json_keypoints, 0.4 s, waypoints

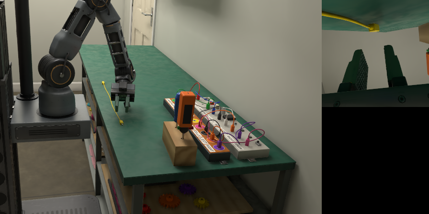R 302 -79 56, -20 -85 -49, 97 -23 -1, 28. Base. Camera 41 -1372 576, 29 89 -36, 96 -28 8
{"arm": {"points": [326.4, 23.0, 115.2, 278.9, -73.1, 56.3, 325.5, -84.0, 56.0]}, "base": [0.0, 0.0, 0.000]}

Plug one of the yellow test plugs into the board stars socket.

{"arm": {"points": [321.6, -7.2, 81.8, 273.0, -102.2, 22.0, 319.5, -113.5, 21.3]}}
